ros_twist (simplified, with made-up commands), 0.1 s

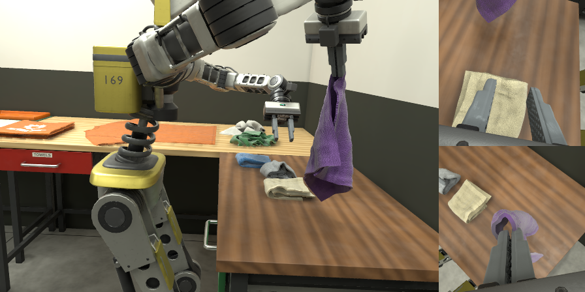R 442 -182 1184, 31 41 -86, 79 -61 0, 3. L 397 107 975, 0 -71 -71, -100 -1 0, 36. Base. Camera 173 -966 1184, 2 97 -22, 100 -1 5

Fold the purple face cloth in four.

right_twist: {linear: {x: 0.013, y: 0.029, z: 0.000}, angular: {x: -0.05, y: -0.02, z: -0.65}}
right_gripper: {position: 0.002}
left_twist: {linear: {x: 0.000, y: 0.000, z: 0.000}, angular: {x: 0.00, y: 0.00, z: 0.00}}
left_gripper: {position: 0.036}
cmd_vel: {linear: {x: 0.000, y: 0.000}, angular: {z: 0.00}}
